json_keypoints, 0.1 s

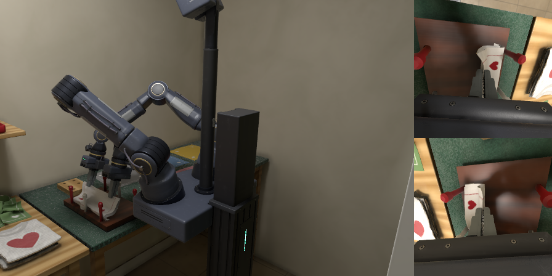R 457 206 101, 1 32 -95, 0 -95 -32, 2. L 296 206 101, 0 32 -95, 0 95 32, 2. Base. Camera -712 883 680, 59 -76 -27, -78 -62 4
{"right": {"points": [456.2, 167.4, 214.6, 456.9, 216.1, 104.4, 456.9, 195.5, 97.4]}, "left": {"points": [296.3, 168.0, 214.6, 296.4, 216.5, 104.3, 296.5, 195.9, 97.4]}, "base": [0.0, 0.0, 0.000]}

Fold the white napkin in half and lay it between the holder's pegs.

{"right": {"points": [456.3, 149.6, 202.4, 457.2, 205.1, 95.5, 457.2, 186.2, 87.6]}, "left": {"points": [296.6, 149.6, 202.9, 296.1, 204.3, 95.6, 296.2, 185.8, 88.0]}, "base": [0.0, 0.1, 0.000]}
